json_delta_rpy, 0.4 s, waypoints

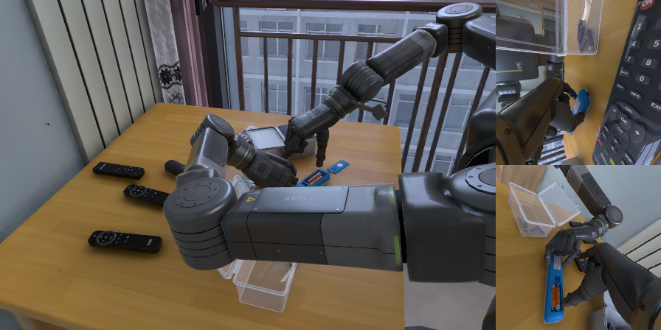R 462 -7 69, 13 25 -96, 43 86 28, 65, tips 15 -9 124, 15 99 126, 6 43 74, -10 40 66, -22 39 60. L 452 47 18, -6 -64 -76, 100 -9 -1, 13, tips 12 -34 122, 14 -78 123, 7 -45 63, -10 -43 56, -22 -42 51. Base. Camera 51 587 573, 57 -59 -58, -74 -67 -5

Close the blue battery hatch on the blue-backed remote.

{"right": {"position": {"x": -6.4, "y": -23.6, "z": -5.6}, "rotation": {"roll": -3.4, "pitch": -1.3, "yaw": -13.8}, "grip": 0.41, "thumb": {"thumb_x": 0.0, "thumb_y": 19.2, "thumb_z": -9.0}, "index": {"index_x": 0.0, "index_y": -17.5, "index_z": -13.4}, "middle": {"middle_x": 0.0, "middle_y": 0.0, "middle_z": 0.1}, "ring": {"ring_x": -0.2, "ring_y": 0.3, "ring_z": -0.7}, "little": {"little_x": 0.7, "little_y": 0.7, "little_z": -0.7}}, "left": {"position": {"x": -1.8, "y": -0.9, "z": -6.3}, "rotation": {"roll": 0.2, "pitch": -0.1, "yaw": 0.0}, "grip": 0.00, "thumb": {"thumb_x": 9.3, "thumb_y": -43.0, "thumb_z": -26.1}, "index": {"index_x": 11.0, "index_y": 57.1, "index_z": -27.0}, "middle": {"middle_x": 0.0, "middle_y": 0.0, "middle_z": 0.4}, "ring": {"ring_x": -0.4, "ring_y": 0.6, "ring_z": 0.0}, "little": {"little_x": 0.4, "little_y": 0.3, "little_z": 0.3}}}
